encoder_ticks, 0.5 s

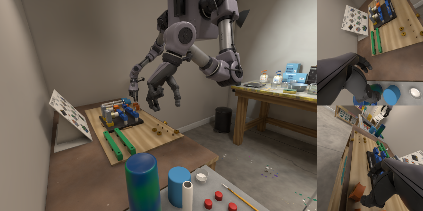R joints -38 55 106 87 -41 -71, 239 -413 112, 1 0 -100, 51 86 1, 56, tips 15 11 124, 24 82 126, 5 83 125, -11 40 66, -27 38 59. L joints 9 20 119 31 -103 -49, 449 343 298, 4 38 -93, -52 80 30, 65, tips 15 -7 125, 24 -86 125, 5 -87 125, -11 -40 66, -27 -37 60. Torso joints 796. Base. Camera 728 750 466, -49 -81 -32, -84 53 -5
1619,2674,3252,3041,1579,1242,56,15,11,124,24,82,126,5,83,125,-11,40,66,-27,38,59,2145,2278,3398,2401,878,1489,65,15,-7,125,24,-86,125,5,-87,125,-11,-40,66,-27,-37,60,796,0,0,2048

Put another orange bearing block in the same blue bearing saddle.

1647,2620,3215,3009,1551,1232,57,15,11,124,23,83,126,5,82,125,-11,40,66,-27,38,59,2145,2278,3398,2401,878,1489,65,15,-7,124,24,-86,126,5,-88,125,-11,-40,65,-27,-37,60,796,0,0,2048
